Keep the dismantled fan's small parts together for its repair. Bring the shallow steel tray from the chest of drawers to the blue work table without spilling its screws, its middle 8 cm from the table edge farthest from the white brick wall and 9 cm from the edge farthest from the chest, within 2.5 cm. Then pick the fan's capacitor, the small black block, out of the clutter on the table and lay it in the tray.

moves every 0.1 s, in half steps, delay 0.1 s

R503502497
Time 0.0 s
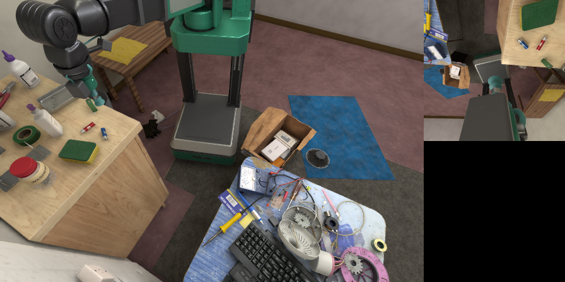C557 R427595341500600500401500516040e440554360

R491506505500504500500
R477512516500510500500
R460516530500512500500
R446518542500514500500
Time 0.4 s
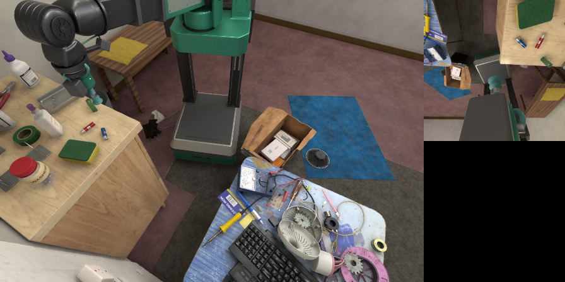C557 R421597346500600499403500522040e436556364

R434522549501514502500
R425526557501514502500
R420528561500514500500
R420528561500514500500
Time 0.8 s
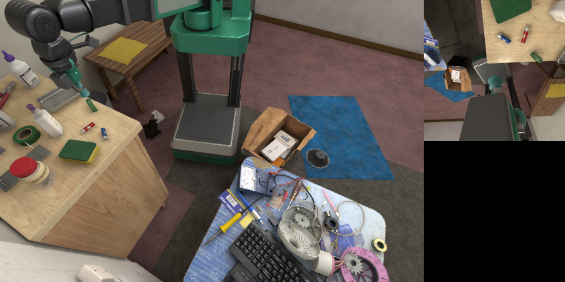C557 R404602358500600499405501532040e423559374

R422526559501514502500
R422526559501514502500
R420526561501514502500
R420526561500516500500
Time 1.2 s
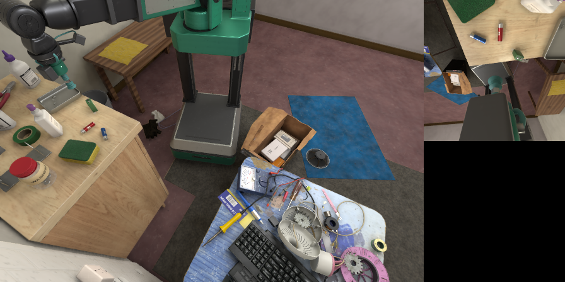C557 R387607372500600500409500542040e408564386

R422528559500516500500
R422532559501514502500
R424534555501512502500
R422540554501514502500
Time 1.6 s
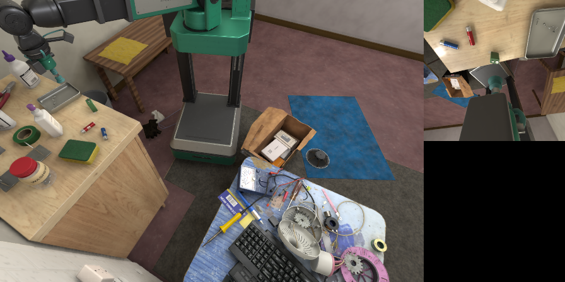C557 R372612383500600500414500551040e394568397

R421546549501514502500
R423550545501514502500
R426558543500514500500
R430562537500514500500
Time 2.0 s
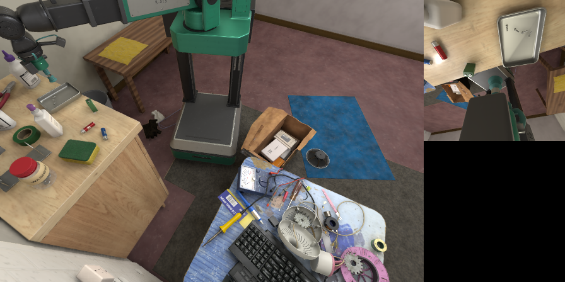C557 R353624395500600499420500560040e379577406

R437562531501514502500
R447558523501514502500
R462544516500514500500
R475532508500516500500
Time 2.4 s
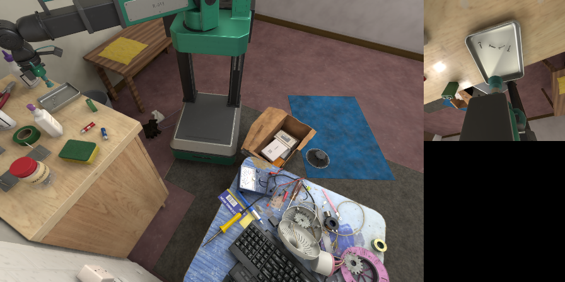C557 R343635400500600499427500569040e368586410

R487520503501512502500
hold
hold
hold
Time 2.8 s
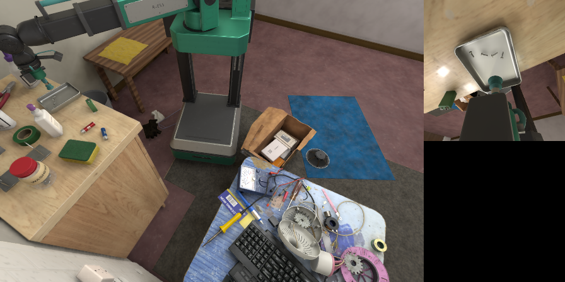C557 R341636401499600500430500571040e366588410

hold
R502502496
R502504493
hold
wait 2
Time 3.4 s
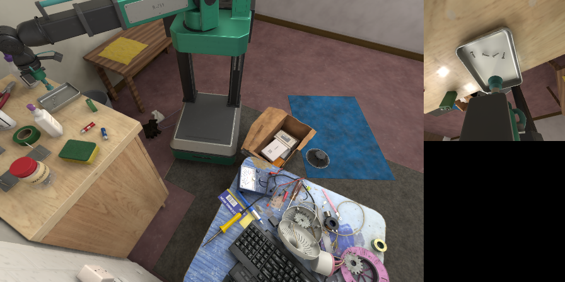C557 R342637400499600500430500571040e367588410

R506520498500500500460
R509538498
R509548498
R507552499
R504546499
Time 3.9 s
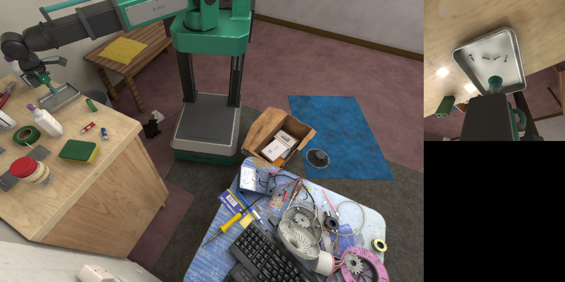C557 R343646400499600500430500571000e368596410

R503536497
R503528497
R502522499
R502512499
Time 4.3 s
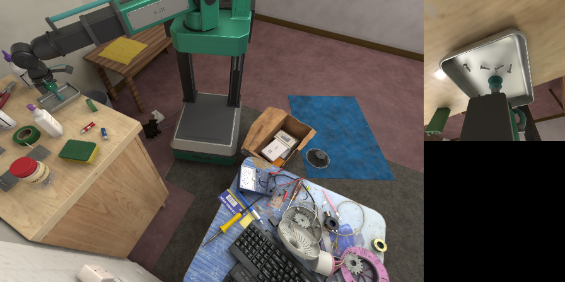C557 R343651400499600500430500571000e368601410

hold
R500510497
hold
R500508497
R500496497
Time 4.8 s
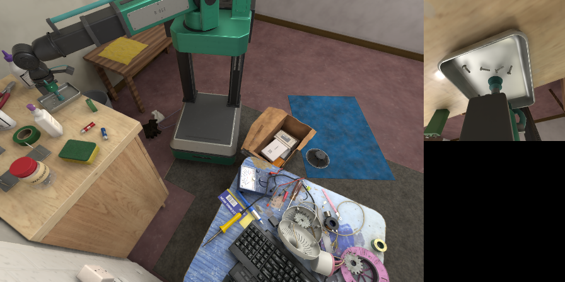C557 R343651400499600500430500571000e368601410

R500480497
R503458497
R507440496
R521428493
